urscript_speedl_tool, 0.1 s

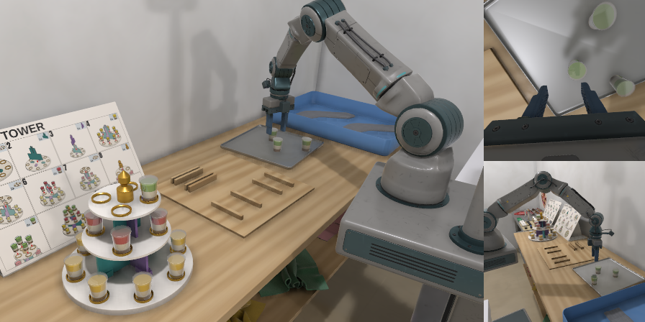R 155 530 1402, 1 100 0, 83 -1 56, 54. Camera 630, 3 43 90, 100 -6 0

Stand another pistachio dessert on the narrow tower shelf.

speedl(in_tool([0.046, 0.068, 0.066, 0.03, -0.06, 0.07]), a=5)
rq_move(130)
